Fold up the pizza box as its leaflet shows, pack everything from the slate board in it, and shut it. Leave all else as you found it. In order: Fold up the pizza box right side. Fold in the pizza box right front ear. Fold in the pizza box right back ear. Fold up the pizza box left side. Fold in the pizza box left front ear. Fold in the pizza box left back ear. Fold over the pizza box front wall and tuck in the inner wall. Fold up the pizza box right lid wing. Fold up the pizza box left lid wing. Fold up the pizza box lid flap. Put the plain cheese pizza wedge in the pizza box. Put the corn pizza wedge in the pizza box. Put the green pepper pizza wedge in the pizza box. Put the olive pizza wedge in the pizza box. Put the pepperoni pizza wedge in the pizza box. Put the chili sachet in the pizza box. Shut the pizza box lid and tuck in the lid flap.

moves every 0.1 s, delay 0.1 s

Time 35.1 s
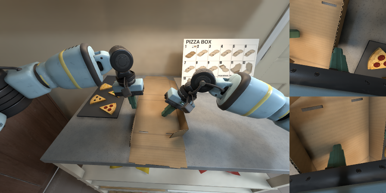C539 R525591329451587505413451507000e613554282 L492581332516599499402516508000e416537297 E503539

L518516499499500493500e503513502
L517519499
L512520499
L510521499
L509523499
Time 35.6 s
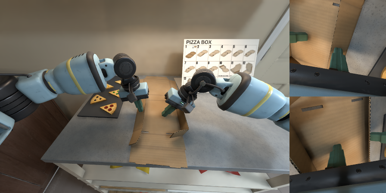C539 R525591330452587506413451507000e614554282 L499586332525597500403525508000e417541299 E503539

L508523499
L507523500
hold
hold
hold
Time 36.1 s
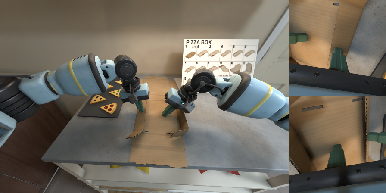C539 R525591330452587506413451507000e614554282 L499587332525597499403525508000e418542299 E503539

hold
hold
L504516500
hold
hold
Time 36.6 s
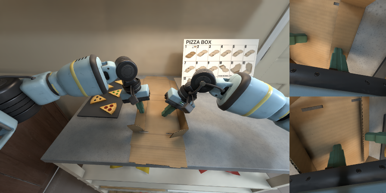C539 R525591330451587506413451507000e614554282 L500588332525597499403525508000e418543299 E503539

L503514500
L499504500
L494492501
L486485502
L479483501
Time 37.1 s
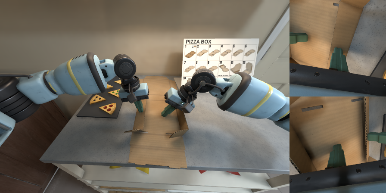C539 R525591329451587505413451507000e613554281 L498585332524597498403524508000e417542298 E503539

L472489496e476491491
L470495488e470494488
L473501476
L480507465499500500500
L489509459499500499500
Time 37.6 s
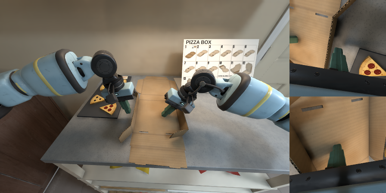C539 R525591329451587505413451507000e613554281 L484582324524597499403524508000e404540293 E503539

L494510456
L496510455499500499500
L499510456e487501492
L508509462
L518506471
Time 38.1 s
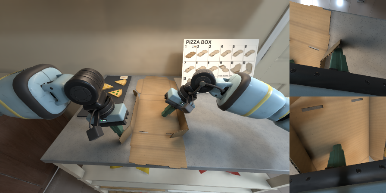C539 R525591329451587505413451507000e613554282 L482587300526597499404526508000e393542287 E503539

L527503488499501502500
L531501505500500504500
L529499520500500507500
L524499527501500510500
L517498528501500512500
